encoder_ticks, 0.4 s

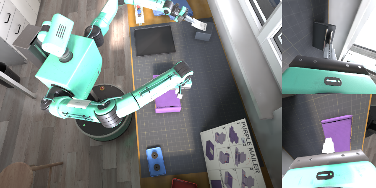R joints 115 1 -108 56 120 -91 -60, 681 46 201, -1 0 -100, -93 -37 1, 0. L joints 87 92 -92 92 83 -19 -82, 637 682 110, 91 4 -41, 41 3 91, 0. Torso joints 477. Base. Camera 700 -398 1101, -21 37 -90, 94 33 -8
3355,2057,821,2690,3416,1018,1365,0,3036,3095,996,3094,2988,1833,1118,0,477,0,0,2048

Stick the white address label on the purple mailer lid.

3353,2057,823,2689,3414,1017,1365,0,3125,3142,960,3232,2794,1767,1326,0,477,0,0,2048
